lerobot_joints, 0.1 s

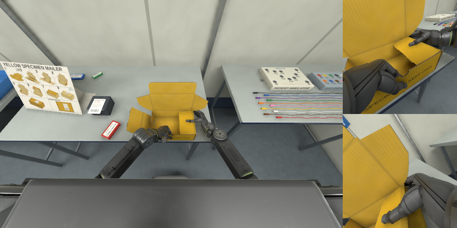R joints -5 22 -19 91 109 -14 -8, 491 -108 859, 34 92 -20, 94 -35 -3, 81, tips 19 -8 103, 18 90 104, 3 90 105, -11 91 102, -23 87 86. L joints -4 20 -35 115 20 -56 40, 366 5 826, -16 -50 -85, -98 17 8, 0, tips 16 -33 104, 18 -42 106, 5 -42 103, -10 -39 101, -23 -40 92. Torso joints 795. Base. Head 0 57. Camera 118 1 1452, 54 0 -84, 0 -100 0
{"right_j1.pos": -5.4, "right_j2.pos": 21.9, "right_j3.pos": -18.7, "right_j4.pos": 91.5, "right_j5.pos": 108.6, "right_j6.pos": -13.5, "right_j7.pos": -7.8, "right_grip.pos": 100, "right_thumb_x.pos": 18.9, "right_thumb_y.pos": -8.0, "right_thumb_z.pos": 103.5, "right_index_x.pos": 17.7, "right_index_y.pos": 90.2, "right_index_z.pos": 103.8, "right_middle_x.pos": 3.2, "right_middle_y.pos": 89.6, "right_middle_z.pos": 105.5, "right_ring_x.pos": -10.9, "right_ring_y.pos": 90.5, "right_ring_z.pos": 102.4, "right_little_x.pos": -23.4, "right_little_y.pos": 86.9, "right_little_z.pos": 86.3, "left_j1.pos": -4.3, "left_j2.pos": 20.3, "left_j3.pos": -35.0, "left_j4.pos": 114.7, "left_j5.pos": 20.1, "left_j6.pos": -56.3, "left_j7.pos": 40.3, "left_grip.pos": 0, "left_thumb_x.pos": 16.0, "left_thumb_y.pos": -32.9, "left_thumb_z.pos": 104.1, "left_index_x.pos": 18.3, "left_index_y.pos": -42.4, "left_index_z.pos": 105.6, "left_middle_x.pos": 4.9, "left_middle_y.pos": -41.5, "left_middle_z.pos": 103.2, "left_ring_x.pos": -9.7, "left_ring_y.pos": -39.2, "left_ring_z.pos": 101.5, "left_little_x.pos": -22.8, "left_little_y.pos": -39.6, "left_little_z.pos": 91.7, "t1.pos": 795.2, "forward.pos": 0.0, "left.pos": 0.0, "turn_left.pos": 0.0, "pan.pos": 0.3, "tilt.pos": 57.5}

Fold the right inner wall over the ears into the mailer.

{"right_j1.pos": -5.3, "right_j2.pos": 21.2, "right_j3.pos": -18.2, "right_j4.pos": 90.6, "right_j5.pos": 108.3, "right_j6.pos": -14.2, "right_j7.pos": -9.2, "right_grip.pos": 100, "right_thumb_x.pos": 5.8, "right_thumb_y.pos": -5.3, "right_thumb_z.pos": 102.5, "right_index_x.pos": 17.7, "right_index_y.pos": 90.7, "right_index_z.pos": 103.7, "right_middle_x.pos": 3.3, "right_middle_y.pos": 89.9, "right_middle_z.pos": 105.5, "right_ring_x.pos": -10.7, "right_ring_y.pos": 90.0, "right_ring_z.pos": 101.9, "right_little_x.pos": -23.5, "right_little_y.pos": 88.3, "right_little_z.pos": 86.0, "left_j1.pos": -4.2, "left_j2.pos": 20.0, "left_j3.pos": -35.2, "left_j4.pos": 113.7, "left_j5.pos": 20.0, "left_j6.pos": -56.2, "left_j7.pos": 40.2, "left_grip.pos": 0, "left_thumb_x.pos": 19.0, "left_thumb_y.pos": -72.7, "left_thumb_z.pos": 77.1, "left_index_x.pos": 14.3, "left_index_y.pos": -17.1, "left_index_z.pos": 91.5, "left_middle_x.pos": 4.1, "left_middle_y.pos": -32.4, "left_middle_z.pos": 97.9, "left_ring_x.pos": -9.0, "left_ring_y.pos": -34.4, "left_ring_z.pos": 99.1, "left_little_x.pos": -22.7, "left_little_y.pos": -39.5, "left_little_z.pos": 91.7, "t1.pos": 794.3, "forward.pos": 0.0, "left.pos": 0.0, "turn_left.pos": 0.0, "pan.pos": 0.3, "tilt.pos": 57.5}
